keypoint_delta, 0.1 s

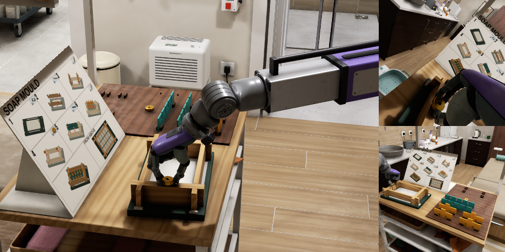R -44 769 1245, 0 100 0, -99 0 11, 19, tips 10 29 122, 24 64 123, 6 63 123, -8 29 64, -17 31 56. Base. Camera 851, 0 45 89, 100 -1 0

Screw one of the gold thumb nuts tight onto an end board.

R500500499485500498516500502t514519493i498489498m500492497r500500499l500500501
